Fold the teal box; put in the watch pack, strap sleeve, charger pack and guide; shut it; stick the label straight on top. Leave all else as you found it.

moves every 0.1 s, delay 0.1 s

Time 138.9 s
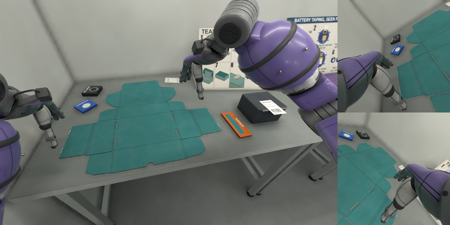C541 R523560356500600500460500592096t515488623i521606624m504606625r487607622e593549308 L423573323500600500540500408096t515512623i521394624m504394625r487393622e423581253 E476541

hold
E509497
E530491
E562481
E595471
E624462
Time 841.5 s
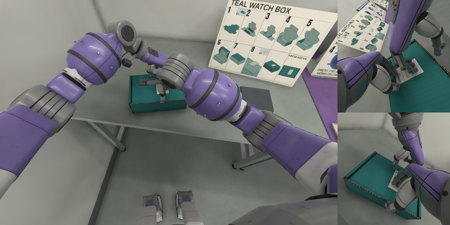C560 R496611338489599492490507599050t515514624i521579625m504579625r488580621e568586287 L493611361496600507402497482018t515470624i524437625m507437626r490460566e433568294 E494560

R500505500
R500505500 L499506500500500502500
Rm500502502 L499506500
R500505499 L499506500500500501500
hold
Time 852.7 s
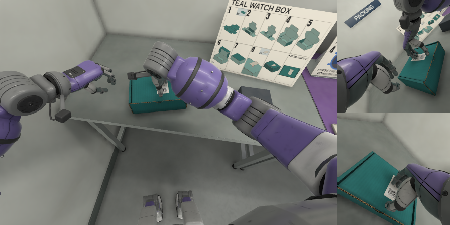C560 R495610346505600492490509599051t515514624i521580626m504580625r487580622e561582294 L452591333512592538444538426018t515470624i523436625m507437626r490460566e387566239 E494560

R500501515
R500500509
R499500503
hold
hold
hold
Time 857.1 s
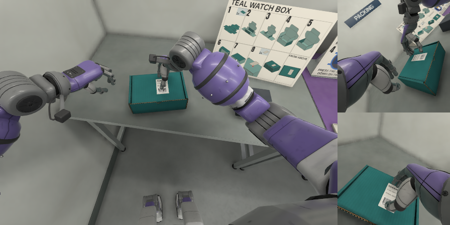C560 R500604349476597496489502599056t515511624i521582626m504582626r488583622e576583287 L451591333512592538444538426023t515472624i523434625m507434625r490460566e387565238 E494560

R531484482515499497500t500482500i500517500m500517500r500515499 L499496498t500518500i500483500m500482500
R530485483515499497500t500484498i500516498m500517499r500513500 L498497499t500518500i500482500m500482500
R530485484515499497500r500508500 L498497498t500519500i500482500m500482500
R534488488512499498500r500506500e540487476 L498496498t500515500i500485500m500482500
R537492494509499499500r500504500 L499496498t500516498i500486499m500484500
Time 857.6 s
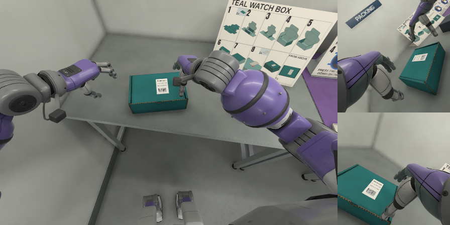C560 R517595341482596523486474596096t515489623i521602625m504606625r488603622e595580275 L450589332512592538444538426078t515500625i523406626m507406625r490460566e386563237 E494560

R538494497507499500500 L499497498
R538494498507499500500r500502500 L498498498i500495499
R538494497508499500500 L498497498
R537495497508499500500 L498497498
R538495498507499500500e533459473 L498497498
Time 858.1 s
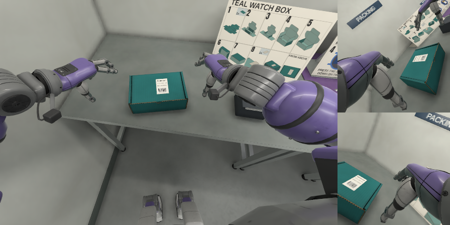C560 R537591340482591537484460591096t515488623i521602625m504606625r487607622e615566259 L450587331512592538444538426096t515512623i523395624m507394625r490460566e384561237 E494560

R535495498507499500500 L499497498
R520497498
R506499499
hold
hold
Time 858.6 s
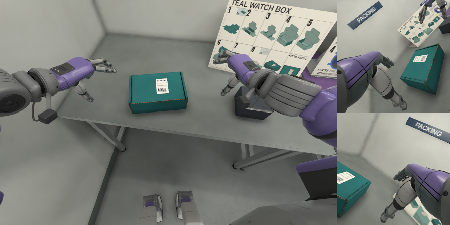C560 R548589339481588543483454587096t515488623i521602626m504606625r487607622e623554252 L449586330512592538444538426096t515512623i523394624m507394625r490460566e384560236 E494560

hold
L500500500
R500500500
hold
hold
